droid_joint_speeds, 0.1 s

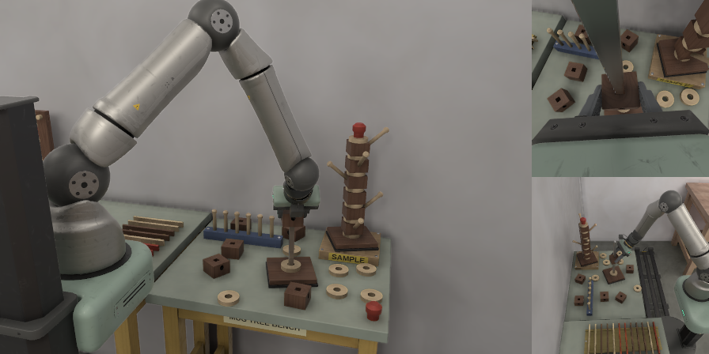R joints 40 43 -13 115 90 48 35, 481 -306 906, 66 21 -72, 31 -95 0, 54. Torso joints 573. Base. Camera -635 -524 1391, 92 24 -32, 25 -97 1

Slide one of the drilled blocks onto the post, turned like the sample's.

[0.09, 0.52, 0.12, -0.15, 0.40, -0.01, -0.50, 0.60, 0.000, 0.000, 0.000, 0.00]
